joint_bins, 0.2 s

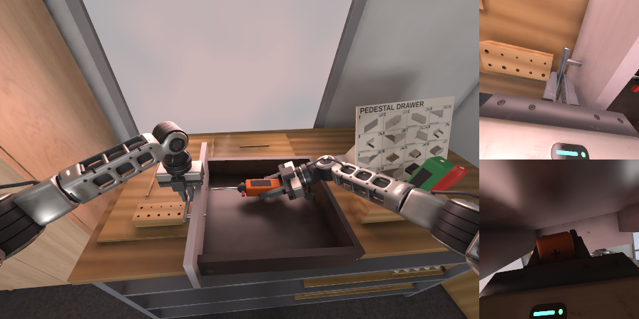R joints 48 40 -67 67 -44 59 -97, 496 -117 76, 4 91 -41, -100 4 0, 42. L joints 61 26 -68 88 64 -96 53, 472 109 98, -1 0 -100, -4 -100 1, 11. Torso joints 479. Base. Camera 124 -8 539, 75 -8 -66, -10 -99 0

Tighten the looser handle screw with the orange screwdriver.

120 144 130 149 130 123 129 74 127 129 128 129 127 129 128 48 128 128 128 128
